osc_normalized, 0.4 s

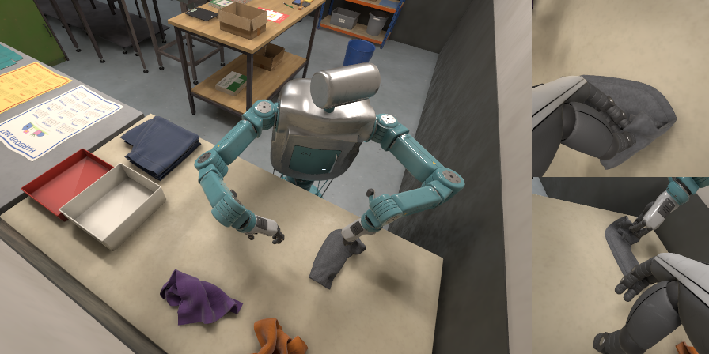R 580 -189 917, 0 0 -100, -7 100 0, 59, tips 15 10 124, 21 84 125, 4 84 125. L 516 140 870, -19 43 -88, -34 81 47, 2, tips 17 -41 123, 21 -58 125, 4 -57 124. Base. Camera 928 -207 1684, -62 0 -79, -9 99 7

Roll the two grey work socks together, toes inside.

[0.000, 0.000, 0.000, 0.000, 0.000, 0.000, -0.24, 0.000, 0.000, 0.000, 0.000, 0.000, 0.000, 0.000, 0.000, 0.000, 0.050, -0.119, -0.033, 0.275, 0.116, 0.060, 1.00, 0.000, 0.000, 0.000, 0.000, 0.000, 0.000, 0.000, 0.000, 0.000, 0.000, 0.000, 0.000]
